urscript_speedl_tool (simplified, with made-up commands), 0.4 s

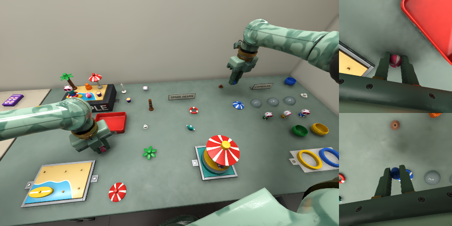R 309 395 529, -2 100 0, 94 1 34, 17. L -258 484 228, 1 100 -1, 82 0 58, 23. Base. Head -20 50. Camera 496, 0 77 64, 100 0 0

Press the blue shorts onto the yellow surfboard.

right: speedl(in_tool([0.000, 0.000, 0.000, 0.00, 0.00, 0.00]), a=5)
right: rq_move(254)
left: speedl(in_tool([0.000, 0.000, -0.034, 0.00, 0.00, 0.00]), a=5)
left: rq_move(252)
set_base([0.000, 0.000, 0.000])
set_head([0.00, 0.00])
